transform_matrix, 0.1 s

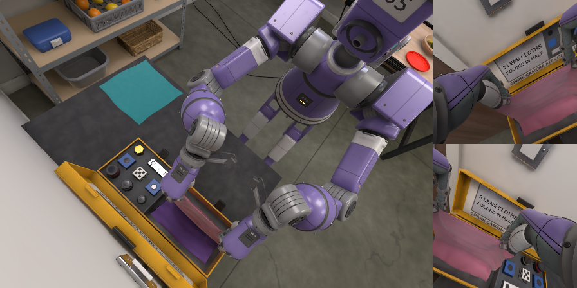R 622 -88 1020, 0 10 -99, 100 1 0, 0, tips 15 43 124, 22 50 126, 7 50 127, -13 47 122. L 620 78 1019, 0 -11 -99, -100 -1 0, 0, tips 15 -44 124, 23 -51 126, 8 -51 128, -13 -47 122. Base. Camera 745 -28 1663, -44 -13 -89, -64 74 21
right matrix: -0.011 1.000 0.003 0.622 0.994 0.010 0.104 -0.088 0.104 0.004 -0.995 1.020; gripper: 0.000; thumb: 0.015 0.043 0.124; index: 0.022 0.050 0.126; middle: 0.007 0.050 0.127; ring: -0.013 0.047 0.122
left matrix: 0.007 -1.000 0.003 0.620 -0.994 -0.008 -0.108 0.078 0.108 -0.002 -0.994 1.019; gripper: 0.000; thumb: 0.015 -0.044 0.124; index: 0.023 -0.051 0.126; middle: 0.008 -0.051 0.128; ring: -0.013 -0.047 0.122
base: 0.000 0.000 0.000

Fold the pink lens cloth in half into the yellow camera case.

right matrix: -0.010 1.000 0.008 0.632 0.994 0.009 0.105 -0.088 0.105 0.009 -0.994 1.009; thumb: 0.020 0.073 0.107; index: 0.018 0.029 0.115; middle: 0.006 0.037 0.119
left matrix: 0.009 -1.000 0.005 0.630 -0.994 -0.009 -0.109 0.078 0.109 -0.004 -0.994 1.008; gripper: 0.001; thumb: 0.019 -0.075 0.108; index: 0.018 -0.030 0.116; middle: 0.005 -0.038 0.120
